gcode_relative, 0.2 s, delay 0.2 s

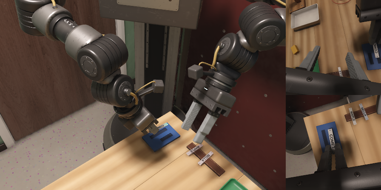R 506 109 82, -30 39 -87, 69 72 9, 9. L 551 217 153, 56 -30 -77, -79 -47 -39, 60. Camera 980 200 668, -70 -18 -69, -25 97 0

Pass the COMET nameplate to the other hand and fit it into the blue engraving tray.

T1 G91 G1 X-3.6 Y-0.2 Z-13.7 A-0.6 B0.3 C0.4 S7.0
T2 G91 G1 X-0.2 Y6.5 Z-1.5
